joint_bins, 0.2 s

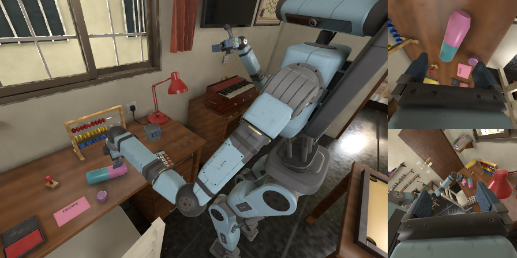R joints 38 23 -17 116 -88 63 -1, 553 -114 623, 20 98 -7, 87 -21 -44, 94. L joints 11 34 1 86 29 -78 78, 593 569 178, 34 9 -93, -93 17 -32, 94. Torso joints 480. Camera -44 781 813, 50 -63 -59, -73 -67 10

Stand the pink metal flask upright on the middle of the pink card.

128 128 128 128 128 128 128 255 146 124 107 96 109 138 117 255 128
